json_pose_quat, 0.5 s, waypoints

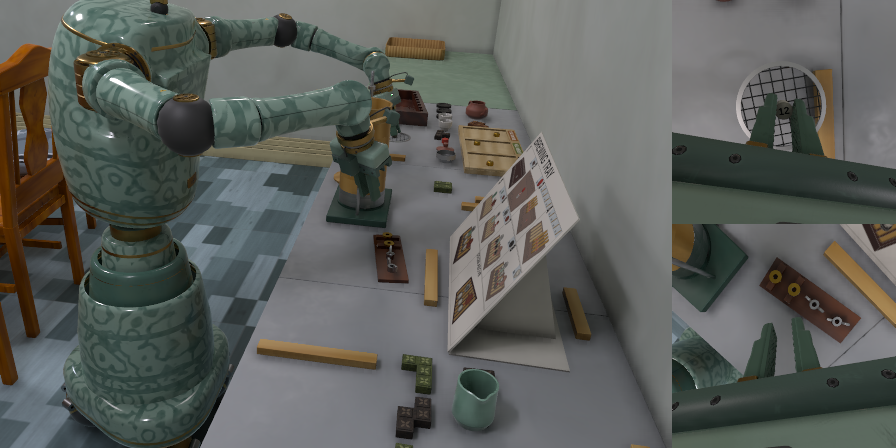R 603 -197 148, 22 32 -92, 82 -57 0, 18. L 624 482 70, 37 -12 -92, -31 -95 0, 17. Base. Camera 674 -1311 618, -11 89 -44, 99 14 4
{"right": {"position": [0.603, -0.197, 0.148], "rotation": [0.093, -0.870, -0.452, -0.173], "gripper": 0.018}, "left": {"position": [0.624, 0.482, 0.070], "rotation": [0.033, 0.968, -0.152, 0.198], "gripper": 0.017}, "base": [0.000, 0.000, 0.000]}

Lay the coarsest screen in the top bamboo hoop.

{"right": {"position": [0.603, -0.198, 0.148]}, "left": {"position": [0.547, 0.345, 0.185], "rotation": [0.028, 0.969, -0.148, 0.194], "gripper": 0.000}}
